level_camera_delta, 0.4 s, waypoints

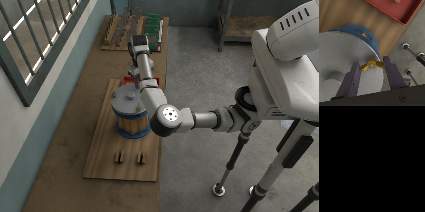R -77 779 871, 0 100 0, 77 0 63, 41. Camera 1829, 1 73 68, 100 -1 0

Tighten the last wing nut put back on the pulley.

R506498493500500500509
